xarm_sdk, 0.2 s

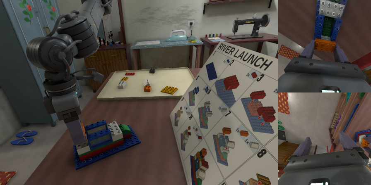R 280 -146 212, 0 0 -100, 0 100 0, 94. L 437 107 87, 0 1 -100, 100 9 0, 62. Base. Camera 809 172 351, -85 28 -45, 35 93 -9
right.set_servo_cartesian([280.4, -146.0, 211.6, -180.0, 0.0, 180.0])
right.set_gripper_position(850)
left.set_servo_cartesian([437.3, 106.8, 86.9, 180.0, -0.3, 95.2])
left.set_gripper_position(562)
base.move(0.0, 0.0, 0.0)

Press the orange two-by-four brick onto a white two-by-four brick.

right.set_servo_cartesian([280.5, -145.8, 211.5, -180.0, 0.0, 180.0])
left.set_servo_cartesian([437.2, 107.7, 79.1, 179.9, -0.3, 95.2])
left.set_gripper_position(463)
base.move(0.1, 0.0, 0.0)
